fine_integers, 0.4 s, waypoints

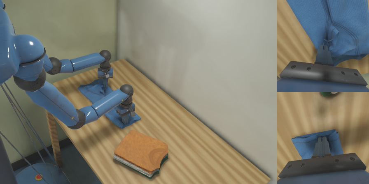R 559 -172 821, 0 0 -100, -100 0 0, 2. L 632 156 839, 0 0 -100, -83 56 0, 2. Base. Camera -148 -1115 2016, 49 59 -64, 80 -60 6
55901,-17218,82123,22191,-22195,-27,223,63193,15564,83864,-14638,27751,-43,185,0,0,0

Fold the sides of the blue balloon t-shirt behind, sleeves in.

55783,-17175,82234,22168,-22309,14,26,63038,15569,84024,-14645,27750,-30,21,6,13,1
